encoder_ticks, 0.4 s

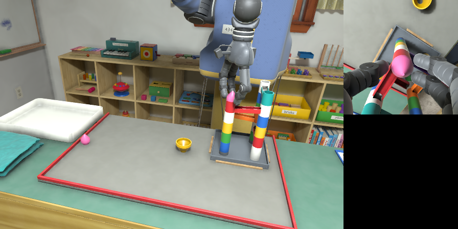R joints 120 12 -107 117 -68 22 -25, 584 88 249, -1 -2 -100, -77 -64 2, 36, tips 0 -30 176, 15 29 178, -15 28 178. Torso joints 632. Base. Camera 1354 229 548, -81 -38 -44, -44 90 3
3410,2184,828,3382,1274,2295,1762,36,0,-30,176,15,29,178,-15,28,178,632,0,0,2048

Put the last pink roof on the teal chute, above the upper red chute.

3433,2208,827,3386,1271,2317,1743,48,0,-36,177,15,35,178,-15,34,178,632,0,0,2048
